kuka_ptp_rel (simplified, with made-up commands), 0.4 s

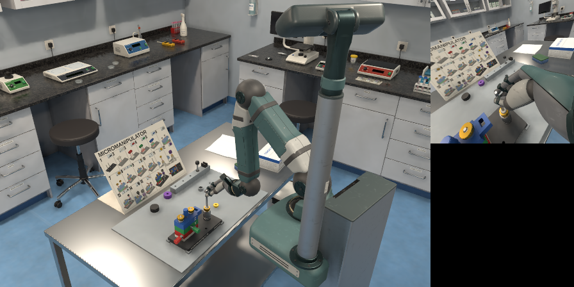R joints 1 47 142 -66 69, 514 25 163, 57 55 -62, 64 -76 -9, 1, tips 15 39 124, 24 55 125, 6 55 125. Torso joints 840. Base. Camera -471 875 1125, 65 -58 -49, -67 -74 0

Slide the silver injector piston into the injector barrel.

PTP_REL {A1 -0.01, A2 1.55, A3 -0.76, A4 -0.77, A5 0.01}
GRIP(0.0)
SET_thumb({thumb_x 0.5, thumb_y 0.0, thumb_z 1.5})
SET_index({index_x 0.0, index_y -2.3, index_z -0.6})
